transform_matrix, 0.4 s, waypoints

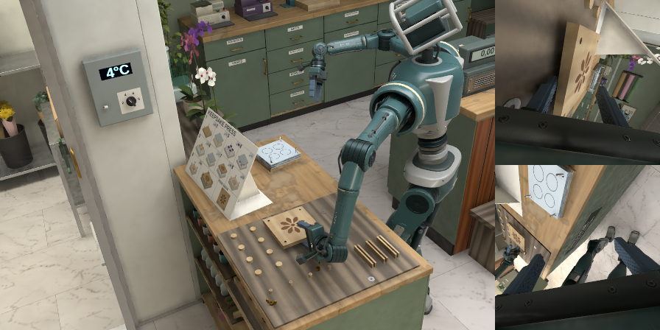R 525 -93 1070, -16 55 -82, 19 -80 -57, 110. L 212 581 912, 80 -48 -35, 30 -19 94, 62. Base. Camera -447 1700 2034, 52 -67 -54, -82 -56 -9
right matrix: 0.968 0.189 -0.163 0.525 0.248 -0.798 0.549 -0.093 -0.027 -0.572 -0.820 1.070; gripper: 0.110
left matrix: 0.516 0.295 0.804 0.212 0.857 -0.189 -0.480 0.581 0.010 0.937 -0.350 0.912; gripper: 0.062
base: 0.000 0.000 0.000

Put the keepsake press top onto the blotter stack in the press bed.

right matrix: 0.968 0.188 -0.163 0.526 0.248 -0.798 0.549 -0.093 -0.027 -0.572 -0.820 1.069
left matrix: 0.516 0.293 0.805 0.216 0.857 -0.181 -0.483 0.578 0.005 0.939 -0.344 0.911; gripper: 0.022
